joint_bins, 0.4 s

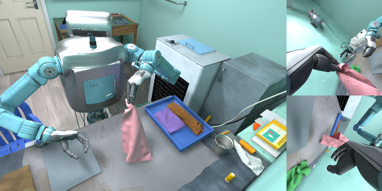R joints 16 60 -9 121 99 -38 -113, 515 -229 160, 90 24 -37, -26 97 1, 26, tips 15 26 124, 21 68 125, 4 68 125. L joints 86 30 -44 116 68 -70 18, 505 13 354, 32 -35 -88, -46 76 -47, 0, tips 14 -40 126, 22 -51 126, 4 -49 126. Torso joints 246. Base. Camera 945 -253 814, -62 46 -64, 53 84 9

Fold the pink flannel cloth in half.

132 116 129 120 121 114 131 71 128 128 128 128 128 128 128 128 128 122 124 130 119 127 127 121 0 128 128 128 128 128 128 128 128 128 158 128 128 128
